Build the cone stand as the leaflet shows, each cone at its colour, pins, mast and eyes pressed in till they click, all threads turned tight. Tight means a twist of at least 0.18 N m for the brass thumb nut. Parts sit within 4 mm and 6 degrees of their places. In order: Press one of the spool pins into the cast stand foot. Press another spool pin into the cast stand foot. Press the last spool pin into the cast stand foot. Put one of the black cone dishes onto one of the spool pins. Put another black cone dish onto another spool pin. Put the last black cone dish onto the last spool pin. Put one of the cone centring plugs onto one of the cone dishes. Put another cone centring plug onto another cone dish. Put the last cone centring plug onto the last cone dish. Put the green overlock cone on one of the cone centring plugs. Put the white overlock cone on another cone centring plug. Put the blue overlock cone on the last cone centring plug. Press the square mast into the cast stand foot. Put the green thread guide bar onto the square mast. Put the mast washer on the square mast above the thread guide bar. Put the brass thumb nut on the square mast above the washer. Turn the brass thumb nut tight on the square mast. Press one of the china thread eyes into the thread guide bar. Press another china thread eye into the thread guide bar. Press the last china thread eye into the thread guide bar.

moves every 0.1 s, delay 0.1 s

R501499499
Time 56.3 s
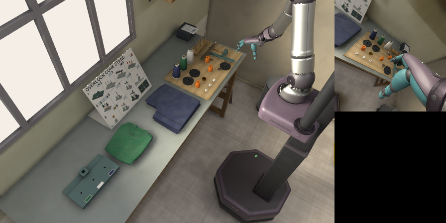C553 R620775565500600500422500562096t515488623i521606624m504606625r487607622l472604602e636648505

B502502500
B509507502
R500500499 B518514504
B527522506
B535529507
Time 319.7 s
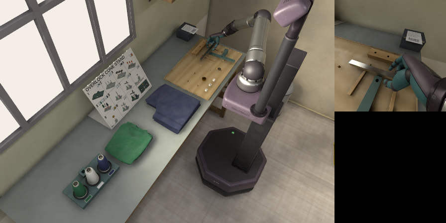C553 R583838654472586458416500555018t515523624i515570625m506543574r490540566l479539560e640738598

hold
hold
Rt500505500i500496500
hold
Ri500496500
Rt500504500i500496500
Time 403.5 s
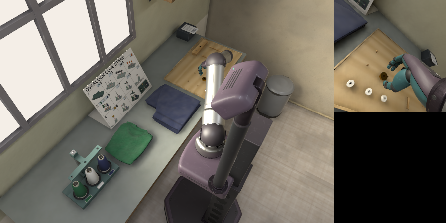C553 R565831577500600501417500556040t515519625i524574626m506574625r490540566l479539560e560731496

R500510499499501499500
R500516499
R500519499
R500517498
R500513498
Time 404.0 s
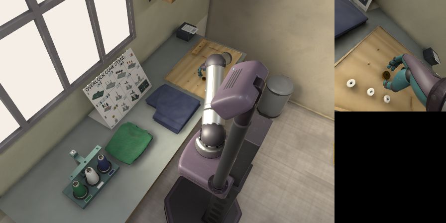C553 R565838577501600499418501557040t515519625i524574626m506574625r490540566l479539560e561735498

R501506499
hold
hold
hold
Rt500505500i500494500m500495500
hold
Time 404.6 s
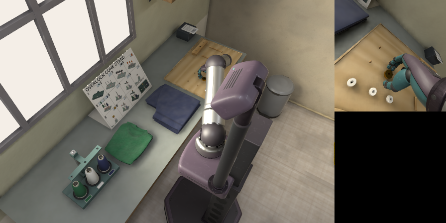C553 R565839577501600500418501557035t515522625i524571626m506571625r490540566l479539560e561736498

R499499498t500505500i500494500m500495500
Rt500505500i500494500m501495500
Rt500505500i500494500m501495500
Rt500505500i500494500m500495500
Rt500504499i500498499m500499499
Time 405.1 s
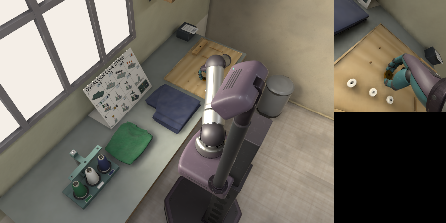C553 R565839577501600500418501557025t515526625i524565626m507566626r490540566l479539560e561736498

Rt501510497i499496498m499497498r500501498l500500498
Rt502515495i499494497m500494497r500500497
Ri499493498l501500497
R501498499i499492498m500493498r500500497
R500492499t501513497r500500497l501501497
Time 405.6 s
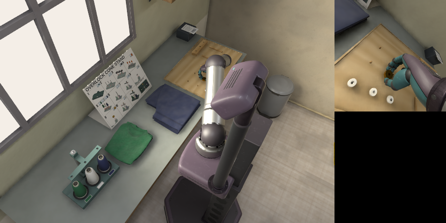C553 R565839576501600500418501557023t516528624i524565625m507566625r490540562l479539557e561736498

R499483498500499500500r500500497
R495472494500498500500r500500497l500500498
R489464488500497500500t501514496r500500497l500500498
R479461477500496501500
R469462467500495501500e478455478
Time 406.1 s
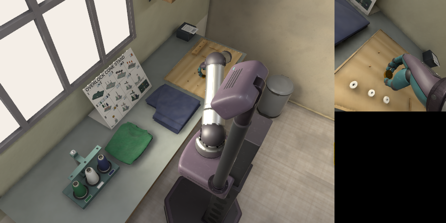C553 R562829573501600500416501555023t515527624i524565625m506566625r491540558l479540553e559727495

R461468459500494500500r499501499l500501499
R457473455500494500500
R455479453500494500500
R455481452499493500500r500501499l500501499
R454483452499492500500
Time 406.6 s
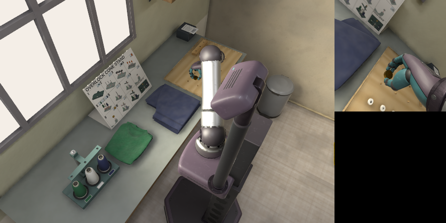C553 R542817553501600500411500546023t515527624i524565625m506566625r490541557l478541552e549708482

R453483452499491500500
R453484451500491500500r500502499e482472468
R454484451500491500500e483474467
R454484451500491500500e484476466
R454484452500491500500
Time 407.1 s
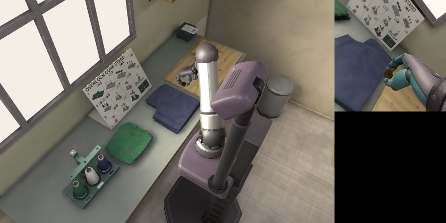C553 R524811535501600500406501535023t515527624i524565625m506566625r490543556l478542551e542695468

R454484451499491500500
R454483452499490500500
R454483451499490501500
R454484452500490501500
R454484452500490500500
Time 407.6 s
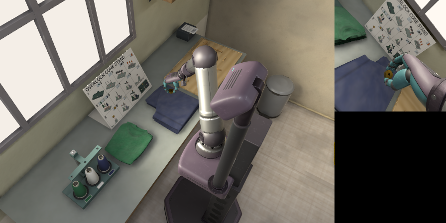C553 R501804512500600500402500520023t515527624i524565625m506566625r490543556l478542551e538687453

R454484452500489500500
R454484452500489500500
R455484452500489500500
R455484452500490500500
R455484452500489500500
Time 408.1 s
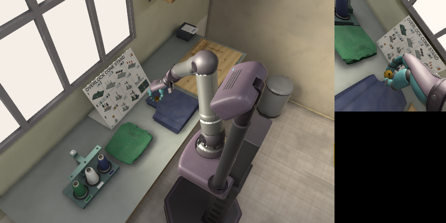C553 R481797491501600501400501504023t515527624i524565625m506566625r490543556l478542551e537682441

R454484452500489501500
R454484452499489501500
R454483452499490501500
R455484453500490500500
R455483452500490500500
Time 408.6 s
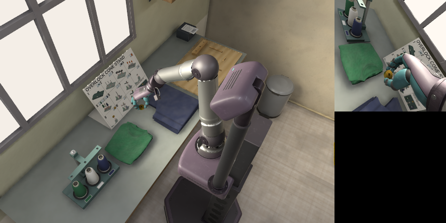C553 R461790471501600500401501488023t515527624i524565625m506566625r490543556l478542551e536680433

R455483453500490501500
R454483452500490501500
R454484453500490501500
R455484452500490500500e483503492
R455484452500491500500e481503491
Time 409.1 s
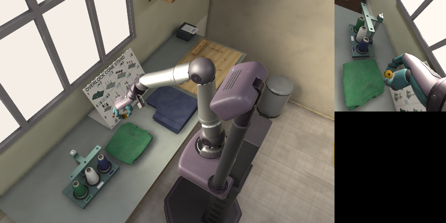C553 R441784451501600501404501473023t515527624i524565625m506566625r490543556l478542551e532681429

R455483452500491500500
R455484453500491501500
R455483453500491501500
R455484453499492501500t500513497m500493497
R455483453499493501500
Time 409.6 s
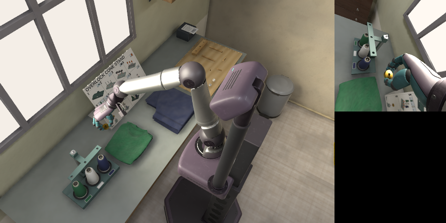C553 R423778432501600501407501462023t515527624i524565625m506566625r490543556l478542551e522683426

R455484453500493501500
R455484453500493501500
R456485453500493500500
R458488456500495500500
R462493460500496500500e468518484
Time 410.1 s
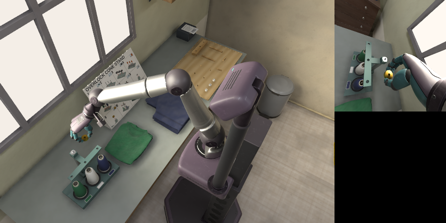C553 R401771410501600501412501453023t515527624i524564625m507565625r490543556l478542551e509689422

R470500468500497501500e473517486
R479505476499497501500
R488508486
R495507494
R499504498
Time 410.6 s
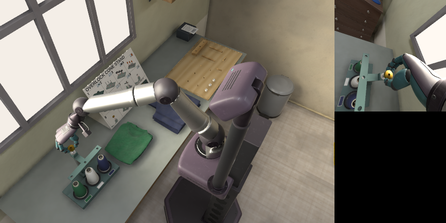C553 R393774402501600500413501450023t515527624i524564625m507565625r490543556l478542551e500695418

hold
hold
Rt501515496
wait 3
R502499501
R503499502
hold
hold
